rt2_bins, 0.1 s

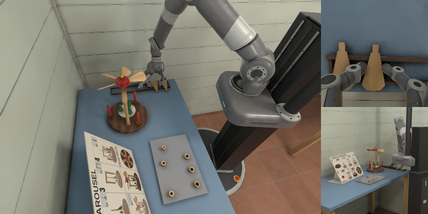R 474 -269 26, -1 18 -98, 97 25 3, 30, tips 0 -28 176, 30 119 162, 0 25 178, -30 119 162. Base. Camera 473 573 774, -4 -65 -76, -100 -1 6

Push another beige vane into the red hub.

0 128 128 128 128 128 128 230 128 128 128 128 127 129 128 128 128 128 126 130 128 128 128
